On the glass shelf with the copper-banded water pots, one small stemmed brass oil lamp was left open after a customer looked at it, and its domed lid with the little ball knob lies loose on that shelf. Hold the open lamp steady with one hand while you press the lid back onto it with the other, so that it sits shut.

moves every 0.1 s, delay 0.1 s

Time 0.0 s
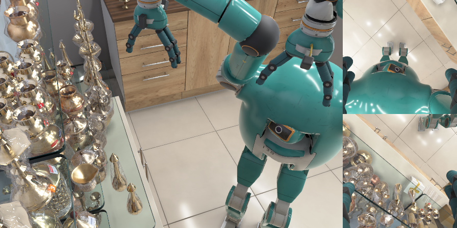C545 R488618428500600499590500456126t500425646i512574647m488574647e552590407 L571609381500600501410500544126t500575645i512426647m488426647e634588366

hold
R499504499e493510490 L499504498
R499513497501500499500e482528477 L498513497501500499500e500509498
R498521496e480537475 L498522496e500517496
R499525498501500500500e489532485 L498526496501500500500e500523492
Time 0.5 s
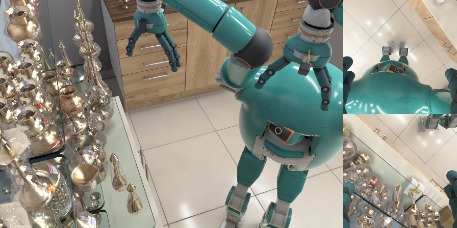C545 R487624427501600500590499456126t500425646i512574647m488574647e546600399 L570615380502600502410501544126t500575645i512426647m488426647e633592365

R501523502e497524493 L498530494502500500500e498528486
R502519503e499519498 L497531492503500499500e495529485
R501515503499500500500e498516501 L496526491503500498500e493527489
R501508502e498512503 L497515494502500499500e494521496
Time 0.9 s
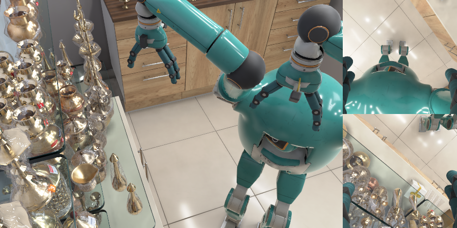C545 R488632427500600500590500456126t500425646i512574647m488574647e545608397 L569627377502600505410500544126t500575645i512426647m488426647e632602360

R501501502499500500500
hold
L500500501
hold
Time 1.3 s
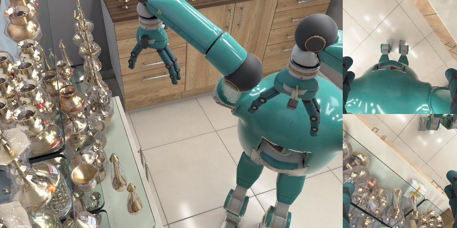C545 R488633428500600499590499456126t500425646i512574647m488574647e545611398 L569629377503600506410500544126t500575645i512426647m488426647e631607359

hold
R500501500
hold
hold
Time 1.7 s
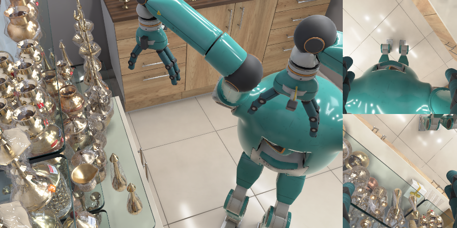C545 R488633428500600499590499456126t500425646i512574647m488574647e545611398 L569629376503600506410500544126t500575645i512426647m488426647e631607359

hold
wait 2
R498500496499503501500t500508500i500492500m500492500 L493502496499502503500t500492500i500509500m500509500
R494501491497505502500t500512500i500488500m500488500e499502498 L484504490497504506500t500488500i500512500m500512500
R491502486496508503500t500511500i500489500m500489500e499502498 L475506484494507510500t500489500i500511500m500511500
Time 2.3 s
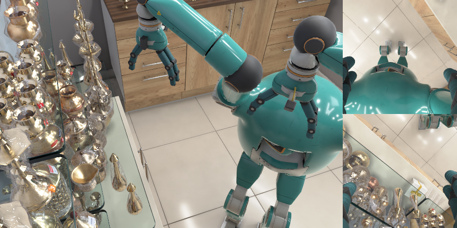C545 R487633427499600498589500454121t500430646i512569647m488569647e544611398 L566630375500600505411498546121t500570646i512432647m488432647e631607359

R489503483495510503500t500508499i500490499m500490499e498504496 L469508481493509513500t500491500i500511500m500511500
R489503481494511504500t500507500i500489500m500489500e497506494 L467509479492509514500t500493500i500511500m500511500
R488503481494512504500t500506500i500489500m500489500e497507493 L466509478492509514500t500494500i500511500m500511500
R488502481494512504500t500506500i500488500m500488500 L466509478492509514500t500494500i500511500m500511500e495511488
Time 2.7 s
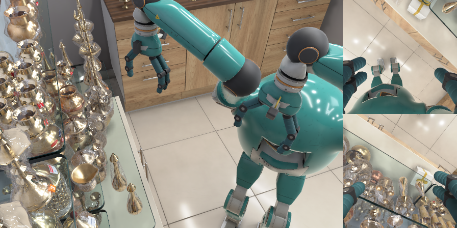C545 R483634419493599491581500441095t500442646i512554647m488554647e543613396 L552633366482598496419487557095t500558646i512446647m488446647e629610356

R488502482494511504500t500507500i500489500m500489500 L466509479492509514500t500494500i500511500m500511500e494515484
R489503481494511504500t500508500i500489500m500489500 L466509479492510514500t500493500i500511500m500511500e493519481
R489503481494511504500t500508500i500488500m500488500 L466509478492510515500t500492500i500504500m500504500e493521481
R488503481494511504500t500509500i500488500m500488500 L466510478493509515500t500491500i500505500m500505500
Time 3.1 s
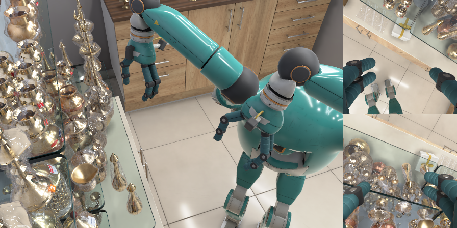C545 R477635411486598484569498428073t500450646i512541647m488541647e542616393 L537637357461591489432479570075t500551646i512459647m488459647e625616350

R488502481494511504500t500509500i500488500m500488500 L466509479493509514500t500491500i500503500m500503500
R489502481494511504500t500509500i500495500m500495500 L466508479492509514500t500501500
R489503482494511504500t500511500i500494500m500494500 L466510479492509514500t500491499i500510499m500510499
R489503481494511504500t500512500 L466510478493509514500t500499499i500501499m500501499
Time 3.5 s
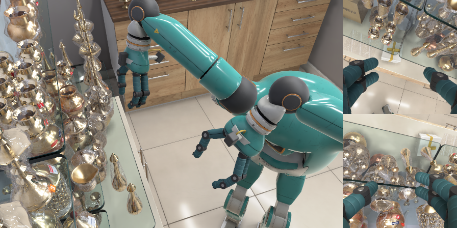C545 R472636402477595478556495417051t500461646i512530647m488530647e541621389 L521641347441579486447475581065t500544646i512462647m488462647e623624344

R488503481494511504500t500502499i500497499m500497499 L466510478493509515500t500488498i500507499m500507499
R488503481494511504500t500510498i500491498m500491498 L466509478492509515500t500499500i500496500m500496500
R489503481494512504500t500503500i500498500m500498500 L466509478492509514500t500501500
R488503482494511504500t500511498i500494499m500494499 L465509478492510514500
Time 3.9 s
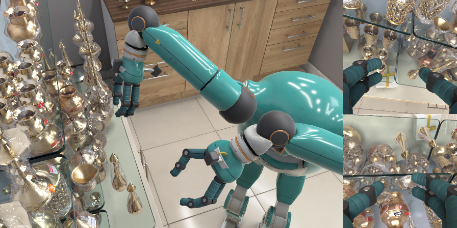C545 R467638394468591475541490410034t500471645i512523646m488523646e541626385 L505645337424563487464476590053t500536645i512466646m488466646e620633339

R487504482494511505500t500501501i500504501m500504501 L465510480492510515500
R487505482494511504500 L464511484493509515500
R487506483494511504500t500497501 L463511492493509515500
R485507485494511504500 L464511507492509515500
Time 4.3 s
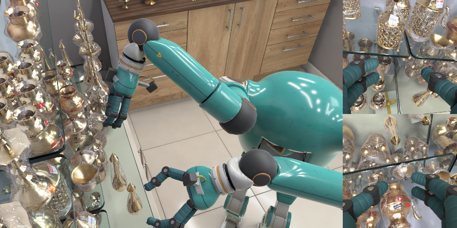C545 R461639386458587473526484405033t500474646i512525647m488525647e541632381 L489649329411545493483481597059t500539645i512463646m488463646e613645336

R484508487494511504500 L467511519492508514500
R484509489494511504500 L473510529493509514500
R484510491494511504500 L479509533493509514500
R486510493495510504500 L483508530494508513500
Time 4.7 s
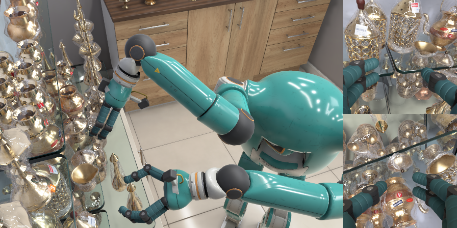C545 R454643380449582474511476404035t500473646i512526647m488526647e541638378 L476654339403525502500491600059t500539645i512463646m488463646e605656338

R488509495496508503500 L486507526495507510500
R490506496497506502500 L490505519496505508500
R493504498498504502500 L493503513497503506500
R497502499 L496502507
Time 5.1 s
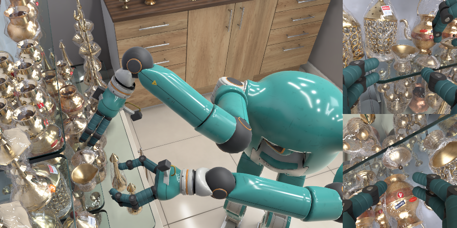C545 R448646378443578476501471404035t500473646i512526647m488526647e540643376 L470656349401511509509499600059t500539645i512463646m488463646e601663340

hold
R500500500500500500500
L501500500
hold
L500500500
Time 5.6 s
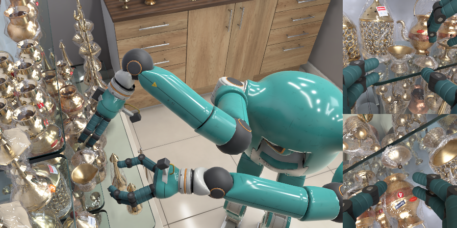C545 R448647378442578476500470405035t500473646i512526647m488526647e540644375 L469656350401510510510500600059t500539645i512463646m488463646e600664340

Re504496501
Re511486504
Re517477508
Re518475510
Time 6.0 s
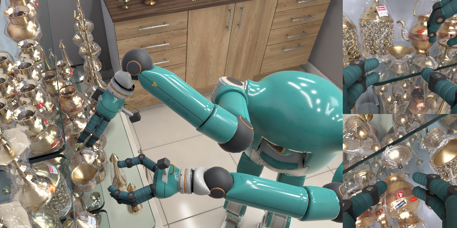C545 R448647378442578476500470405035t500473646i512526647m488526647e542641376 L469656350401510510510500600059t500539645i512463646m488463646e600664340

Re517475512
Re516474514
Re514474516
Re512476516
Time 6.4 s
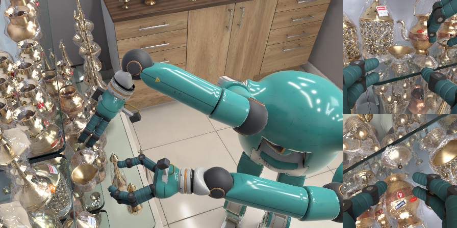C545 R448647378442578476500470405035t500473646i512526647m488526647e550627383 L469656350401510510510500600059t500539645i512463646m488463646e600664340

R500500499
hold
R500501500500500500500
hold
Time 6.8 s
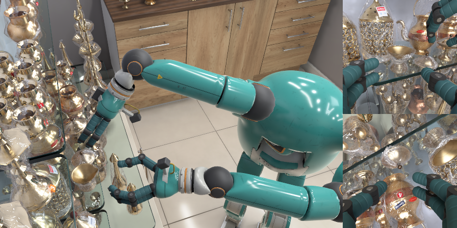C545 R448647378442578476500470405035t500473646i512526647m488526647e552624385 L469656350401510510510500600059t500539645i512463646m488463646e600664340

hold
R499502499t500505500i500495500m500495500 L495503502500497500500t500499500e497496504
R497504498 L489507505500494499500t500495500i500503500m500503500e490494510
R495507499t500505500i500495500m500495500e495507495 L482508509500491499500t500498500i500501500m500501500e483505517
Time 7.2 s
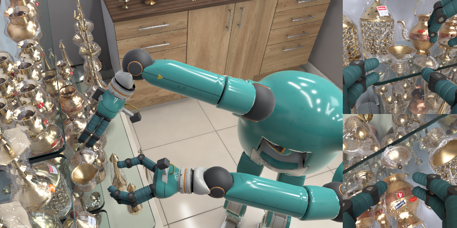C545 R448647378442578476500470405034t500474646i512525647m488525647e552624385 L469657350401510508508500600059t500539645i512463646m488463646e600663341

R494509499t500503499i500497499m500497499e493512492 L478508509500488500500t500495500i500504500m500504500e476516523
R493512498t500502500i500498500m500498500e491515491 L474509505500486500500t500501500i500500501m500500501e472517532
R492512497499500500500t500504499i500497499m500497499e490515491 L473505502500485500500e471508539
R492512497t500508497i500494498m500494498e491513492 L476504500500489500500i500499500m500499500
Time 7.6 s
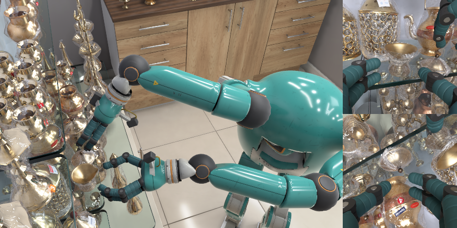C545 R445651377442578476500470405024t500479645i512520646m488520646e549629382 L459660352401511491491500600053t500535645i512465647m488465647e590667351

R492511497t500499500i500500501m500500501 L480502498t500497500i500504499m500504499
R494509497i500502501m500502501 L485500497t500488500i500512499m500512499
R495508497 L490500497500499500500i500512500m500512500
R496505499 L495499498499499501500t500498500i500502500m500502500
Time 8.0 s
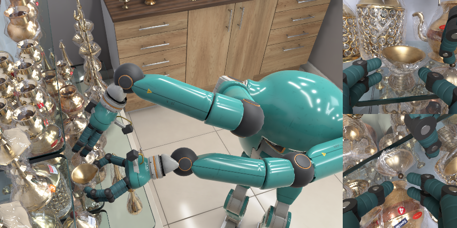C545 R442656376442578475500469405020t500481644i512518646m488518646e546633380 L451662352402511482482499598047t500533645i512468646m488468646e582666367

R497504499 Lt500494499i500505499m500505499
Lt500489497i500509498m500508498
Lt500486497i500511498m500511498
Rt500502501i500497500m500497500 Lt500492498i500507499m500507499
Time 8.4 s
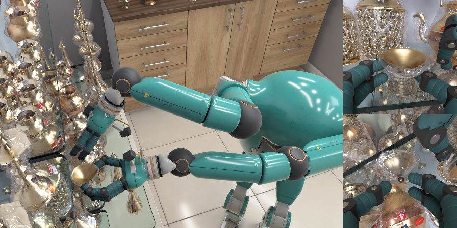C545 R441658375442578475500469405023t500479645i512519647m488519647e545634380 L450662351402510481481500598029t500523644i512477646m488477646e580665370

Rt500504501i500495500m500495500 Lt500492498i500509498m500506499
Rt500504500i500495500m500495500 Lt500493498m500504499
Rt500506500i500495500m500495500 Lt500491497i500511497m500506498
Rt500506500i500495500m500495500 Li500511497m500506499
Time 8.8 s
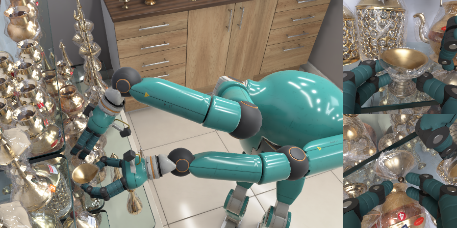C545 R441657375442578475500469405016t500483646i512516647m488516647e545634380 L450662351402510481481500598022t500519644i512478646m488483645e580665370

Rt500505500i500495500m500495500
Rt500506500i500495500m500495500
Rt500505500i500494500m500495500
Rt500503500i500497500m500495500 Lt500492498i500509498m500504499
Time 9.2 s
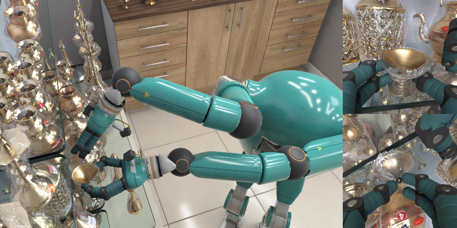C545 R441657375442578475500469405004t500489646i512510647m488510647e545634380 L450662351402510481481500598021t500519644i512479646m488483645e580665370

Rt500503498i500497498m500498499 L499500500t500494498i500508498m500502499
Rt500508496i500493496m500496497
Rt500512494i500490495m500494496 Lt500494498
Rt500512494i500489495m500494497
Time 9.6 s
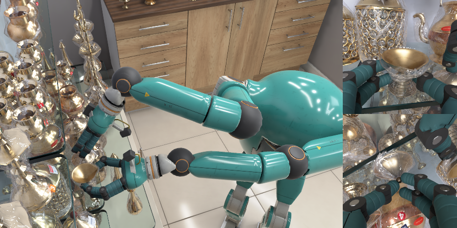C545 R441657375442578475500469405000t500491645i512509647m488505646e545634380 L449662352402510481481500598022t500520644i512479646m488483645e580665371

R500499500500499500500m500495498
R500491500500496500500i500488495
R500482499500493500500t500509496
R501470496500488500500t500508496i500494497 Lt500492498i500509498m500504499
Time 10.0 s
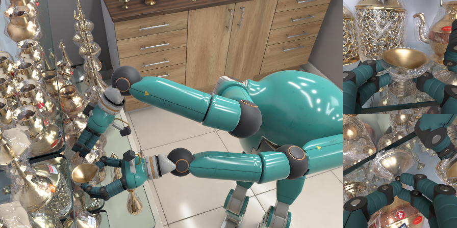C545 R441656375443578474502469405000t500496643i512505645m488503644e544632380 L449662351402510481481500598022t500520644i512479646m488483645e580665371

R502463492500484500500i500495498e486481515
R506471481500482500500e488489510
R510486468500482500500 Lt500491497i500510497m500505499
R511495464500484500500 Lt500490496i500512496m500506498
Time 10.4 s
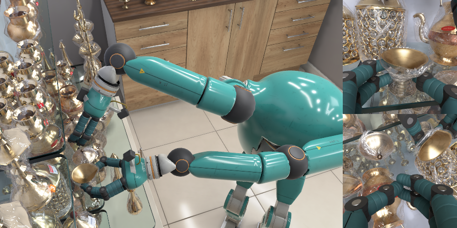C545 R443643370450578462523470408000t500496643i512503644m488503644e540626386 L449662351402510481481500598021t500520645i512479647m488483645e580665371

R510499469500486500500m500495498
R507501478499490500500 Lt500489496m500506498
R505501484499493500500t500503499i500499500m500499500
R503500491500496500500t500498501i500502501m500502501
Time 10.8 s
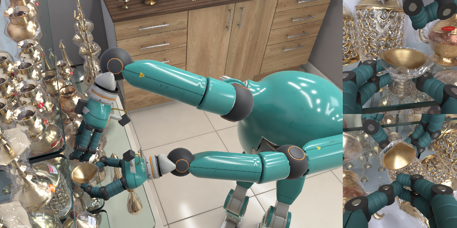C545 R447642357459578452542470414000t500496643i512503645m488503644e539625386 L449662351402510481481500598021t500519644i512479646m488483645e580665371

R501500497t500499501m500502501
hold
hold
R500502505500503500500t500499500i500501500m500502501
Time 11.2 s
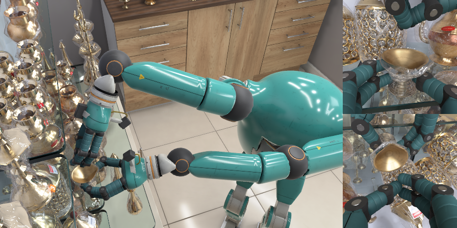C545 R448642354460578451545470416000t500495644i512505646m488505645e539625386 L449662351402510481481500598021t500519644i512479646m488484645e580665371

R500504511500506500500t500492501i500508501m500509501
R500506518500510500500t500483501i500516501m500516501
R500507522500513500500t500481501i500518501m500518501
R501508524500514500500
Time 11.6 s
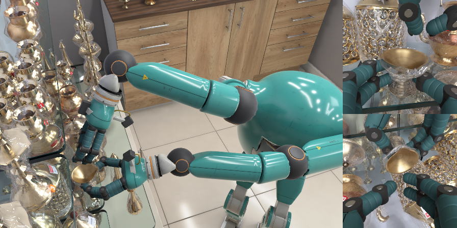C545 R448644362454578457532469410021t500480646i512518647m488518646e543627384 L449662351402510481481500598021t500519644i512479646m488484645e580665371

R501508524500514500500
R500508525500515500500t500498500
R500508524501514500500
R500507520501512500500
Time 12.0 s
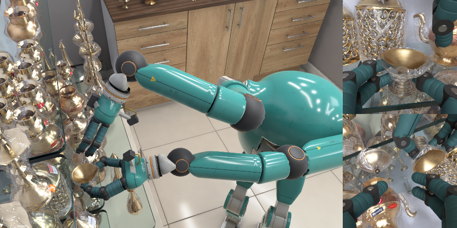C545 R448647371446577466515469406034t500474646i512525647m488525647e546630382 L449662351402510481481500598021t500519644i512479646m488484645e580665371

R499505517500510500500
R499504513500508500500
R500503509500506500500
R501502504
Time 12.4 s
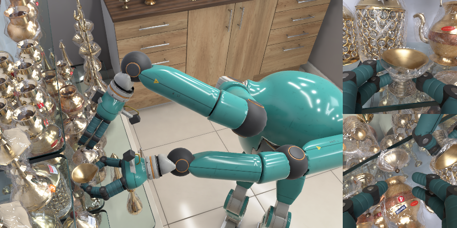C545 R447649378442577474502469405034t500474646i512525647m488525647e548633380 L449662352402510481481500598021t500519644i512479646m488483645e580665371

hold
R500500500
hold
R499501500t500505500i500495500m500495500e500496502
R495505499t500503499i500497499m500497499
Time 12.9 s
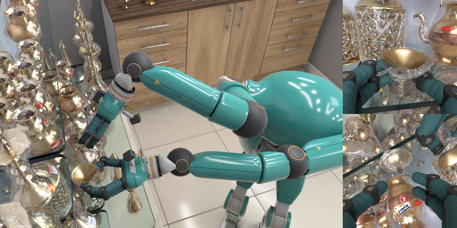C545 R447650379442577475500469405034t500474646i512525647m488525647e548633380 L449662351402510481481500598021t500519644i512479646m488484645e580665371

R492509498t500507498i500494499m500494499
R488514496t500502500i500499500m500499500
R487516495t500505499i500496499m500496499
R489514496t500500501i500499501m500499501
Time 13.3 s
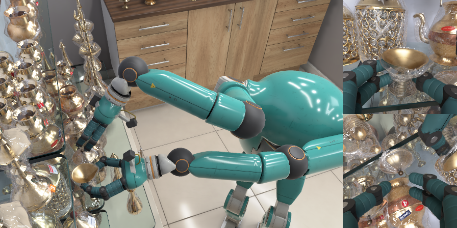C545 R444653378442577475500469405023t500480645i512520646m488520646e546634379 L449662351402510481481500598021t500519644i512479646m488484645e580665371

R493510497t500503499i500497499m500497499
R497505498t500498501i500500501m500500501
hold
Rt500498501
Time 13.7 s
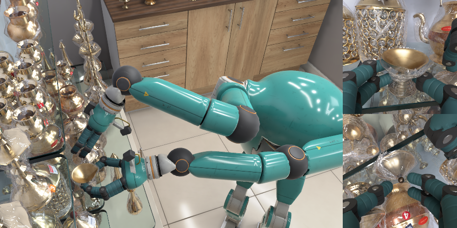C545 R441658377442577475500469405020t500481645i512518646m488518646e544636378 L449662351402510481481500598021t500519644i512479646m488484645e580665371

Rt500503500i500496500m500496500
Rt500505500i500494500m500494500
Rt500505500i500494500m500494500
Rt500505500i500494500m500494500
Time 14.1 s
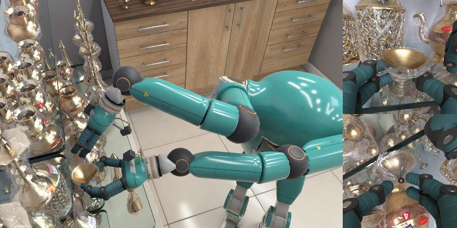C545 R441658377442577475500469405015t500483645i512515647m488515647e544636378 L449662351402510481481500598021t500519644i512479646m488484645e580665371

Rt500505500i500494500m500494500
Rt500505500i500494500m500494500
Rt500505500i500494499m500494499
Rt500503500i500498499m500495499
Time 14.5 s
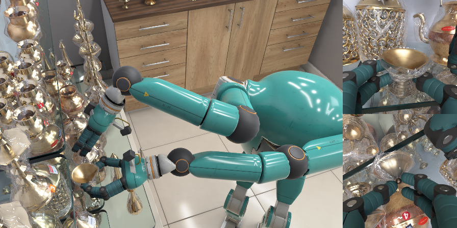C545 R441658377442577475500469405003t500489646i512509647m488508647e544636378 L449662351402510481481500598021t500519644i512479646m488484645e580665371

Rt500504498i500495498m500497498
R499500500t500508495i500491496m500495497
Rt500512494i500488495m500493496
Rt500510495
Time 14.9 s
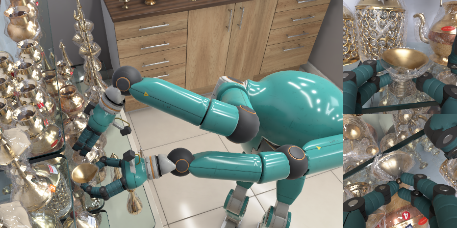C545 R441658377442577475500469405000t500491644i512509647m488502644e543636378 L449662351402510481481500598021t500519644i512479646m488484645e580665371

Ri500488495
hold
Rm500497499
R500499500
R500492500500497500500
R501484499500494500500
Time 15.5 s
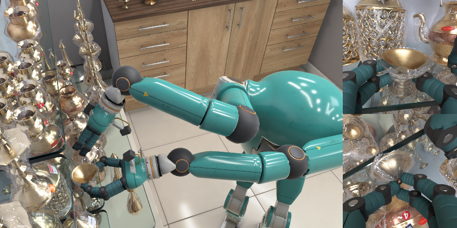C545 R441658377442577475500469405000t500492644i512509647m488501644e543636378 L449662351402510481481500598021t500519644i512479646m488484645e580665371

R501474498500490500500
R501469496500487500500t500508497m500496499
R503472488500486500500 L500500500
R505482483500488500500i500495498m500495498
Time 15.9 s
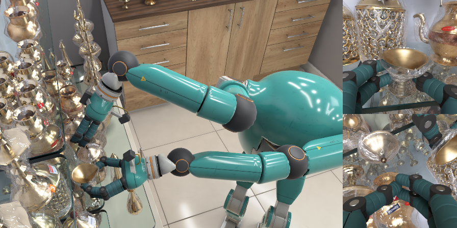C545 R441646375447577466516469406000t500495643i512502644m488502644e540627384 L449662351402510481481500598021t500519644i512479646m488484645e580665371

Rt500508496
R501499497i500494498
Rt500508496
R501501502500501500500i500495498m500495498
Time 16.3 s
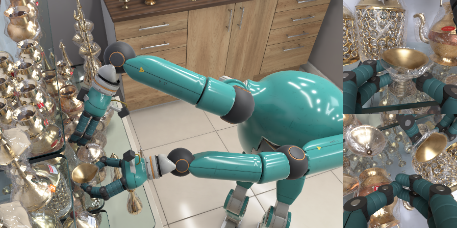C545 R443643371450577462524469408000t500495643i512502645m488502644e540626385 L449662351402510481481500598021t500519644i512479646m488484645e580665371

R505503506500503500500t500501499i500501499m500502500
R509506511500506500500t500491501i500511501m500512502
R513509518500510500500t500485502i500515501m500516502
R515512521501512500500i500514502m500514502
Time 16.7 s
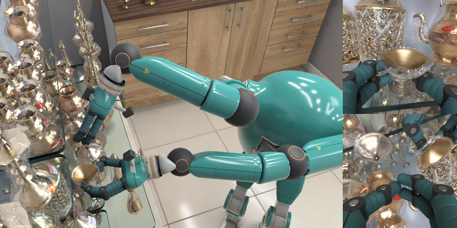C545 R445645375447577465517469406000t500491644i512508645m488508646e543627384 L449662351402510481481500598021t500519644i512479646m488484645e580665371

R512514518501511500500
R505516511500508499500
R497515504500504499500
R493513498i500501500
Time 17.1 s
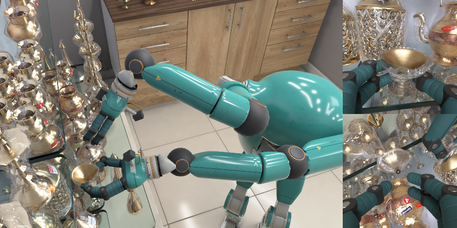C545 R449651381443578473504469405021t500480645i512518647m488519647e549632380 L449662351402510481481500598021t500519644i512479646m488484645e580665371

R493510497
R495506498 Lt500490497i500513496
R498503499
hold
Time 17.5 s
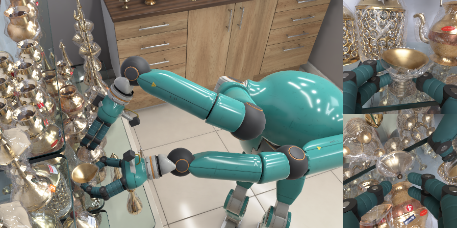C545 R446655381443578473503470405022t500480645i512519647m488519647e547634379 L449662351402510481481500598021t500520645i512480646m488484645e580665371

hold
hold
R497503499t500501500i500499500m500498500
R495507498t500504499i500496499m500496499
R494508498t500502500i500498500m500498500
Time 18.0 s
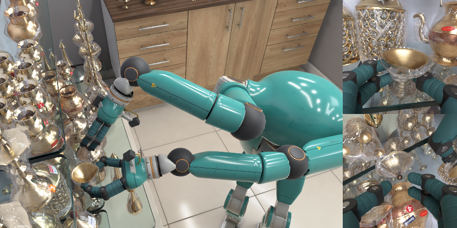C545 R446655380443578473504470405021t500480645i512519647m488519647e547635379 L449662351402510481481500598021t500520645i512480646m488484645e580665371

R495506498t500503499i500497499m500497499
Rt500500501i500500501m500501500
Ri500500501m500501500
R500500500t500503500i500497500m500496500
